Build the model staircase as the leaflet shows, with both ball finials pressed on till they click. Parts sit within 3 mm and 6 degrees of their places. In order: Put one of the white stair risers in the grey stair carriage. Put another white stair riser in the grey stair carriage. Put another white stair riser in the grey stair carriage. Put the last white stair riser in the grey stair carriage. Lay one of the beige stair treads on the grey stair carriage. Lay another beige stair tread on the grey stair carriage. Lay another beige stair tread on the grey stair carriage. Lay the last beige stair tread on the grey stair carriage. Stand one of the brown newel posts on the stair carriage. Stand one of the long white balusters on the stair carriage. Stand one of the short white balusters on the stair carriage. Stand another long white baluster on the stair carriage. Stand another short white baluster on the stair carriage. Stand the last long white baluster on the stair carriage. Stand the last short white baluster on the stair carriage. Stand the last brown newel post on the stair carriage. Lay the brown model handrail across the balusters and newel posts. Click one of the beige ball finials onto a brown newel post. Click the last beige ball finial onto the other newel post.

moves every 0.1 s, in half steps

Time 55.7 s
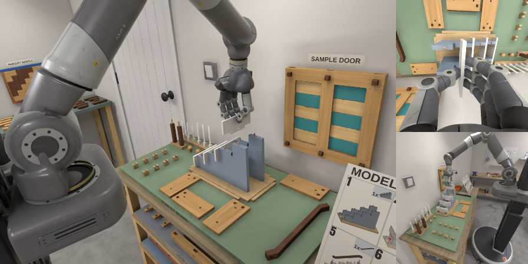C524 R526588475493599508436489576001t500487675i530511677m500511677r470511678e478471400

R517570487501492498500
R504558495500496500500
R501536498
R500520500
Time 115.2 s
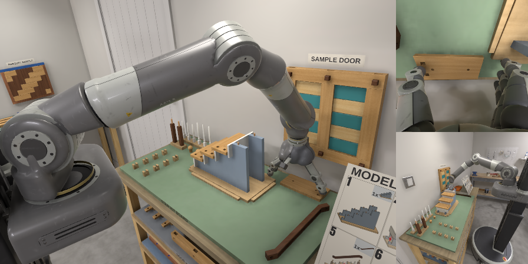C524 R576647459510597520433492574153t500404673i530594676m500594676r470594676e514519389

R507500480
R506500485
R504500488
R502502494
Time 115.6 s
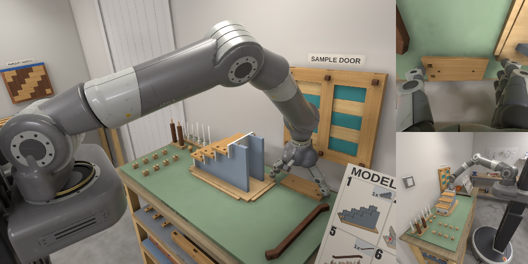C524 R577647455510597521433491574153t500404673i530594676m500594676r470594676e514519386

R501500498
R500496500
R500492500
R500490500
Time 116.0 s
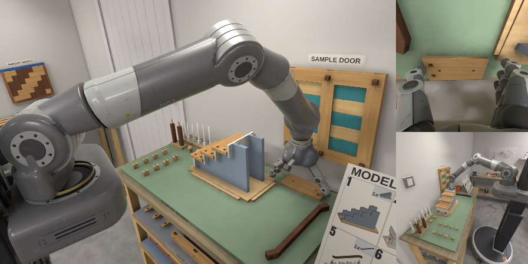C524 R577646455510597521433491574153t500404673i530594676m500594676r470594676e514518386

R502492497499500502500e502502497
R509498492493502502500e502508501
R512504487490506503500e499510514
R516506485490506503500
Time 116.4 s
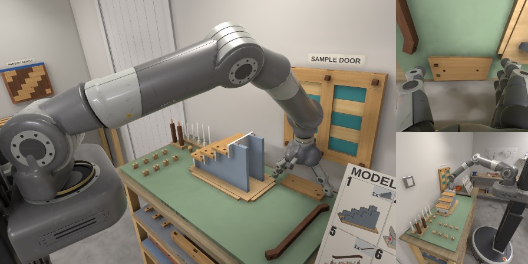C524 R579646453508598516435494576153t500404673i530594676m500594676r470594676e514519387

R515506483490506503500
R515504483490506503500
R511504488492504501500
R506502492494502501500
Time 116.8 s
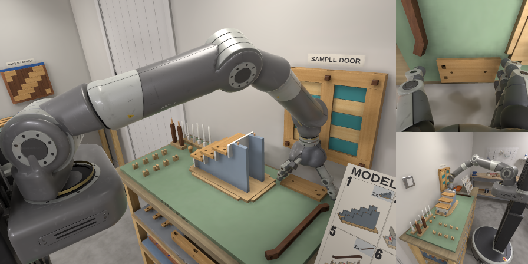C524 R582647450507599509438497579153t500404673i530594676m500594676r470594676e514522390

R504500495497502500500
hold
hold
hold
R491500508503500500500
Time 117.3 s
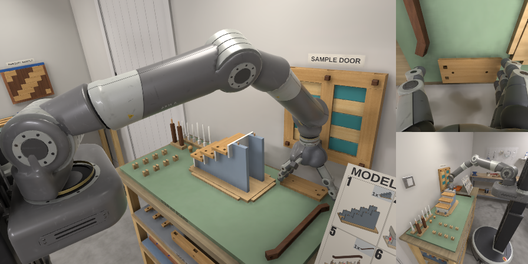C524 R582647449507599508439498579153t500404673i530594676m500594676r470594676e514523391

R483496520504500501500
R477494528506500499500
R474494533508500499500
R473494530507500500500
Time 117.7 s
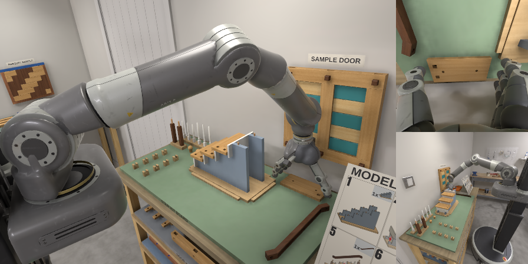C524 R577646455507599513439494579153t500404673i530594676m500594676r470594676e513520391

R478494523507500500500
R485496517
R494498508
R498504503502500501500
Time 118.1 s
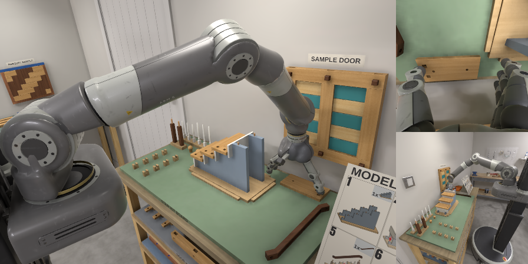C524 R574645459508598516439492579153t500404673i530594676m500594676r470594676e513518391

R500508500
R501510498
R500508500
hold
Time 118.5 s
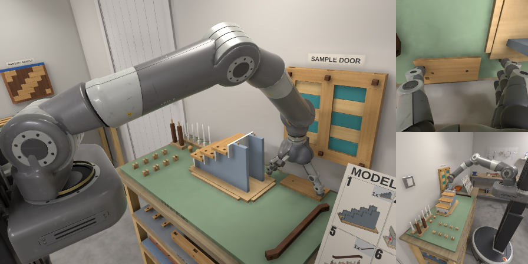C524 R574646459507598516439491579153t500403673i530594676m500594676r470594676e513520391

R500504500
R501504498
R501504496t500500501
R503502492
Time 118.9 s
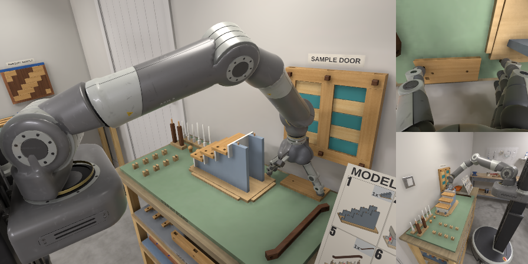C524 R574647459508598516439492579153t500403673i530594676m500594676r470594676e513519391

R504502488
R506502485
R506502485
R505504486
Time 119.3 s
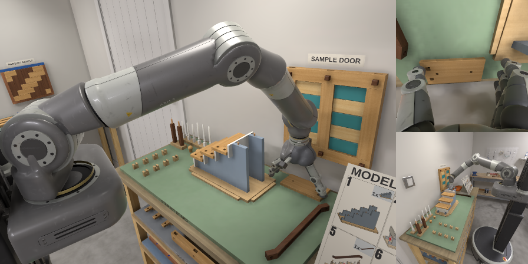C524 R575647456508598516439492579153t500403674i530594676m500594676r470594676e514519390

R504504488
R502502491t500501500
R501502496
R500500497t500501500
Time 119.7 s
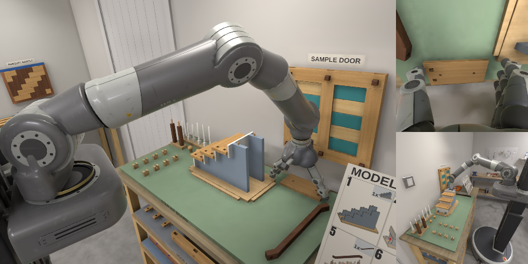C524 R576647454507598516439492579153t500403674i530594676m500594676r470594676e514519388

hold
hold
hold
R503500500498502499500
R507500498496502499500
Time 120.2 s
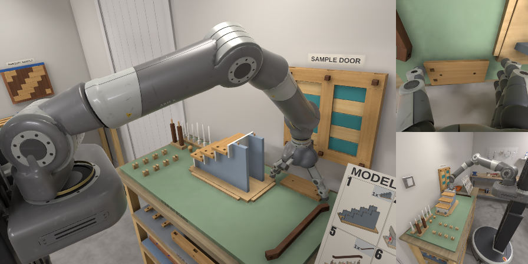C524 R576647454508598516439492579153t500404674i530594676m500594676r470594676e514519388

R508500496496502499500
R509502494496504499500
R509502494496504499500
R509500494494504498500
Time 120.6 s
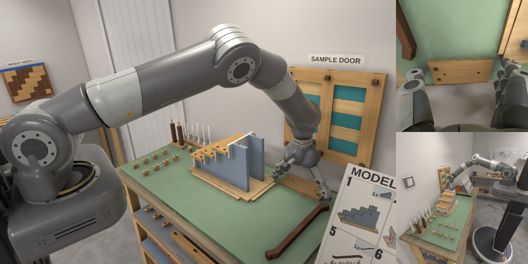C524 R578647453508599512441495581153t500404674i530594676m500594676r470594676e514520391

R509500494494504498500
R511500495496502499500
R508502496496502499500
R504508498
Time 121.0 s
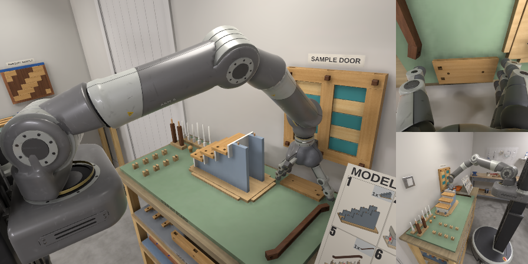C524 R580648452509599508443499582153t500404674i530594676m500594676r470594676e513521393

R501510498
R504506495
R508500493
R508500493
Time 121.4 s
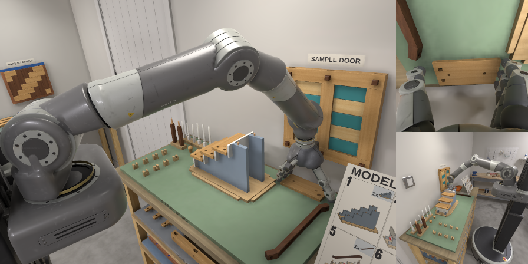C524 R581649451510599508443499582153t500404674i530595676m500595676r470594676e514522393

R506500492
R502500497
R498500503
R497502508500496500500
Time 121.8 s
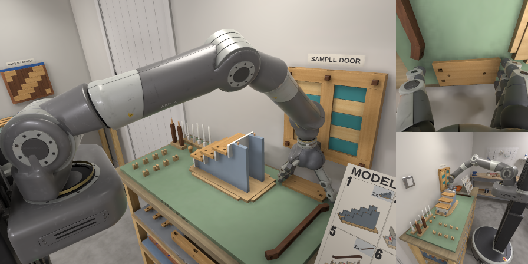C524 R582649450509599508443499582153t500404674i530595675m500595676r470594676e514523393

R501504508500490500500
R506504509500488500500
R506504509500488500500
R505504504
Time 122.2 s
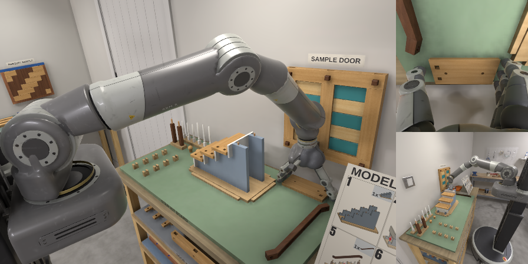C524 R582650452509599509437499577153t500404674i530595675m500595676r470594676e514525393

R507500498498498499500
R506500492
R506500492500500500500
R507500490
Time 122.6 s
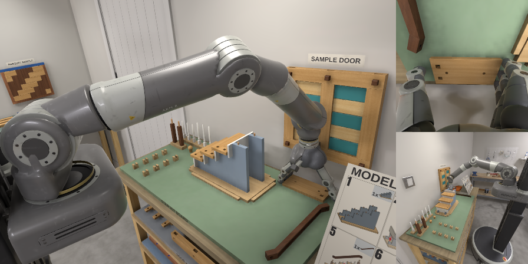C524 R584650451509599508436499577153t500404674i530595675m500595676r470594676e514526393

R507500490
R502500497m500499500
R498500503
R496500505
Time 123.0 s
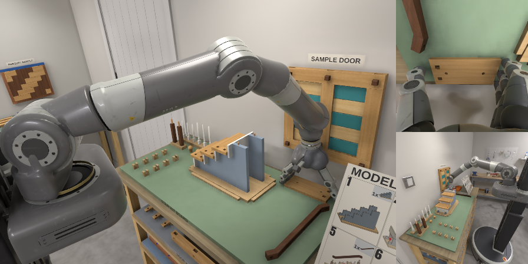C524 R584650450509599508436499577153t500404674i530595675m500594676r470595676e514526393

R498500503
hold
hold
Ri500499501r500499500
R496500499499500502500
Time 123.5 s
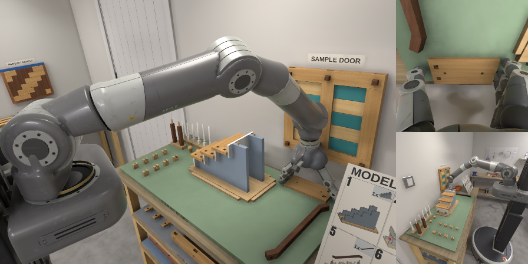C524 R584650451509599508436499577153t500404674i530595676m500594676r470594676e514526393

R491502498498502503500i500499501m500499501
R491502498499502504500
R493502500499502504500i500499500
R496502499
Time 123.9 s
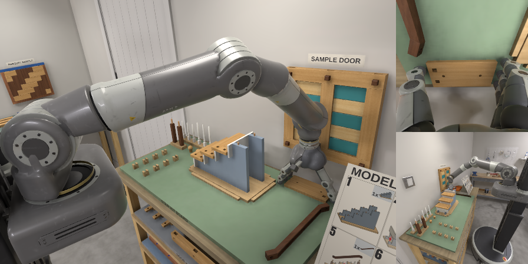C524 R582650451506600507437498578153t500404674i530593677m500593677r470593676e514527393

R497504500
R498504499
R498504499
R500506500
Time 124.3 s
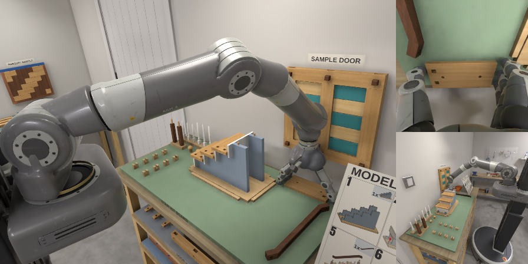C524 R582651451506600507437498578153t500404674i530594676m500593677r470593676e514527394

R500508500t500501500
hold
Rt500501501
hold
Ri500499501
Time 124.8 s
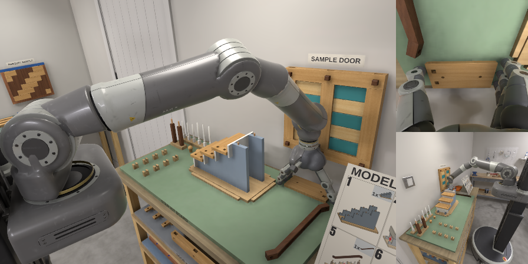C524 R582651451506600507437498578153t500404674i530594676m500593677r470593676e514527394

hold
Rt500502501
Rt500504502i500497501m500498501
Rt500506502i500494502m500494502r500496502
Rm500494501
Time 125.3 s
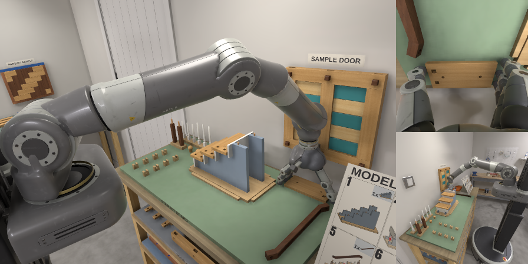C524 R582651451506600507437499578153t500405674i530593676m500590678r470592677e514527394

Ri500495502
Ri500496502m500495500r500494501
Rm500495500r500495500
Rt500500501i500501500m500494500r500495500
